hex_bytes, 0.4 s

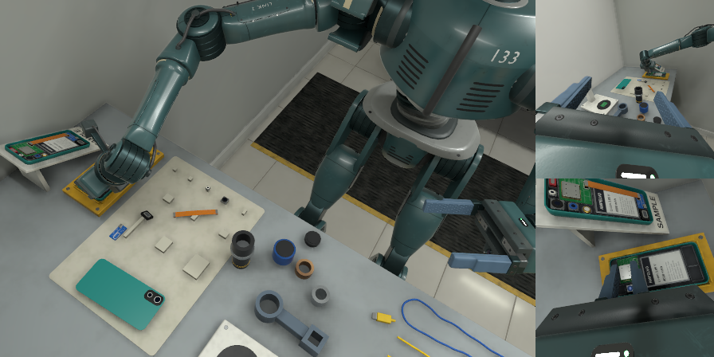R -295 734 505, -54 76 35, 54 -1 84, 20. L 313 497 283, -100 7 4, 7 36 93, 110. Base. Camera 773, 9 81 58, 99 -11 0

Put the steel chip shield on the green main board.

7D17FF83C800800800D86800800800800800800000800800800
